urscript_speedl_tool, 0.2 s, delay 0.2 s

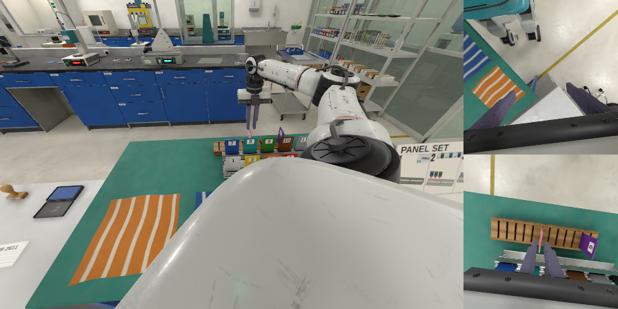R 90 409 656, 1 100 0, 100 -1 7, 18. L -377 213 -79, 0 100 0, -47 0 -88, 128. Base. Head -62 42. Camera 551, 0 67 74, 100 0 0

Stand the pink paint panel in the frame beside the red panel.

speedl(in_tool([-0.001, 0.001, 0.085, 0.00, 0.00, 0.00]), a=5) # right
rq_move(219) # right
speedl(in_tool([0.000, 0.000, 0.000, 0.00, 0.00, 0.00]), a=5) # left
rq_move(0) # left
set_base([0.000, 0.000, 0.00])
set_head([0.00, 0.00])
